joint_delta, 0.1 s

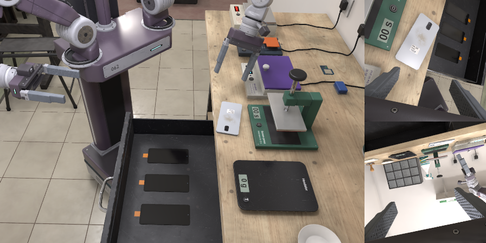R joints 85 36 117 57 101 20, 294 -361 352, 77 63 -7, -64 77 -3, 110. L joints 7 38 75 29 71 -56, 513 125 274, 3 -45 -89, -63 -70 33, 96. Torso joints 651. Camera 1041 -651 946, -50 51 -70, 70 71 2

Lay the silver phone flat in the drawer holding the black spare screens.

L476482537475426438495
